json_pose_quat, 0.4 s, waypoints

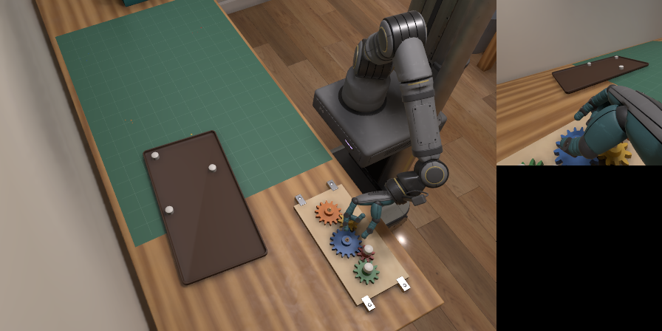R 371 391 83, 61 48 -63, 61 -79 0, 19, tips 12 17 104, 13 61 106, 6 37 62. Base. Camera 784 670 1010, -24 -50 -83, -89 45 -1
{"arm": {"position": [0.371, 0.391, 0.083], "rotation": [0.140, -0.854, -0.292, -0.407], "gripper": 0.019, "thumb": [0.012, 0.017, 0.104], "index": [0.013, 0.061, 0.106], "middle": [0.006, 0.037, 0.062]}, "base": [0.000, 0.000, 0.000]}

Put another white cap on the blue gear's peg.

{"arm": {"position": [0.446, 0.224, 0.085], "rotation": [0.095, -0.877, -0.196, -0.428], "index": [0.013, 0.060, 0.105]}}
